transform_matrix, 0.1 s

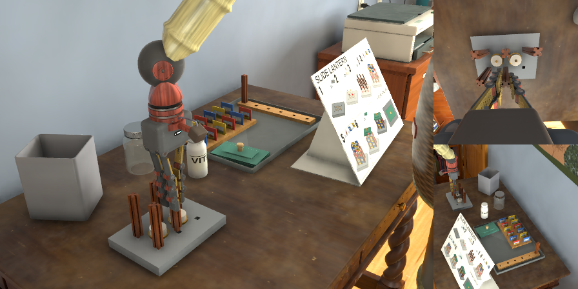R 672 315 114, -1 0 -100, -38 -92 1, 15. Base. Camera 350 1041 629, 27 -85 -45, -96 -28 -3
matrix: 0.924 -0.383 -0.007 0.672 -0.383 -0.924 -0.004 0.315 -0.005 0.007 -1.000 0.114; gripper: 0.015
base: 0.000 0.000 0.000

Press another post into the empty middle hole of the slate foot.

matrix: 0.924 -0.383 -0.008 0.672 -0.383 -0.924 -0.005 0.312 -0.005 0.007 -1.000 0.114; gripper: 0.000
